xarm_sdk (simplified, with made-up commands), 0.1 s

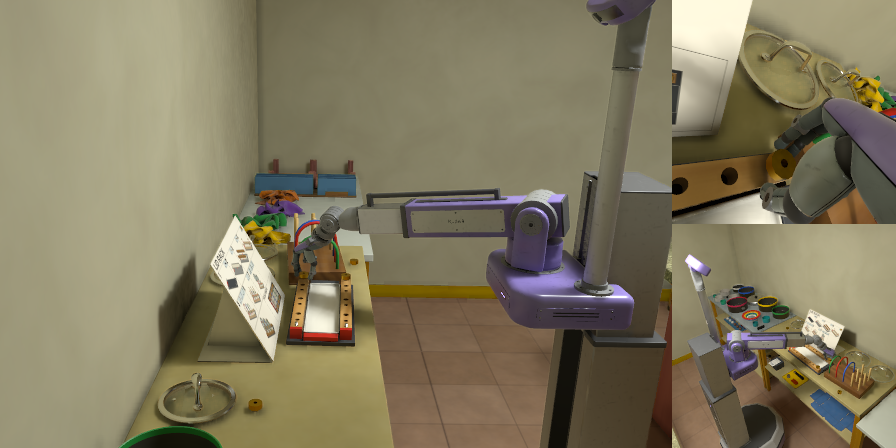R 663 -337 902, -2 1 -100, 74 -67 -2, 38, tips 15 21 122, 24 74 123, 6 74 123, -8 30 75, -18 31 66. Base. Camera 596 1578 1659, -2 -96 -29, -100 1 2
arm.set_servo_cartesian([662.7, -337.0, 902.1, -178.8, 0.5, 47.6])
arm.set_gripper_position(345)
arm.move_thumb(15.3, 21.3, 121.8)
arm.move_index(23.6, 74.1, 122.7)
arm.move_middle(6.3, 74.1, 122.8)
arm.move_ring(-8.2, 29.9, 75.1)
arm.move_little(-17.8, 31.5, 66.4)
base.move(0.0, 0.0, 0.0)

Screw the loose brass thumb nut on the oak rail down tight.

arm.set_servo_cartesian([662.3, -339.1, 903.4, -179.7, 0.1, 75.6])
arm.set_gripper_position(350)
arm.move_thumb(15.2, 21.3, 121.8)
arm.move_middle(6.3, 73.9, 122.8)
arm.move_ring(-8.2, 30.0, 76.3)
arm.move_little(-18.0, 32.4, 67.7)
base.move(0.0, 0.1, 0.0)
